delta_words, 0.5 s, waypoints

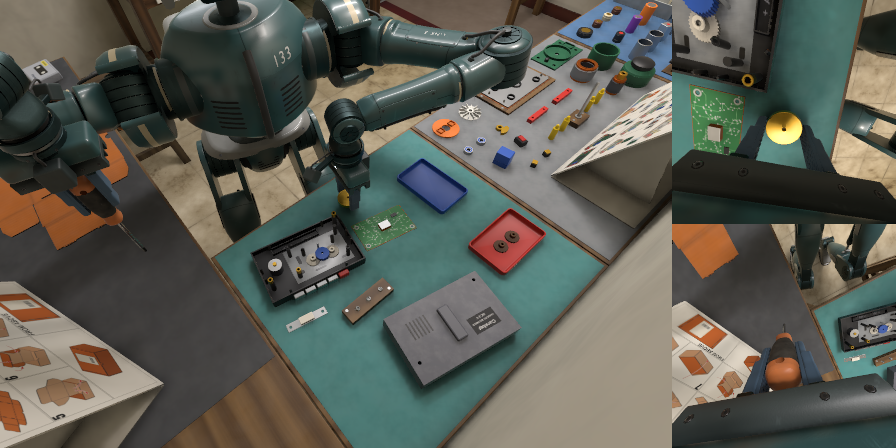R -381 426 343, -1 100 3, 91 0 41, 32. L -7 650 516, 0 100 0, -45 0 89, 47. Base. Camera 676, -4 83 56, 100 5 0

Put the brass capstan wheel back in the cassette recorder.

R right 0 ccw 1 close 31 L up 50 tipaway 0 close 10 B500500500
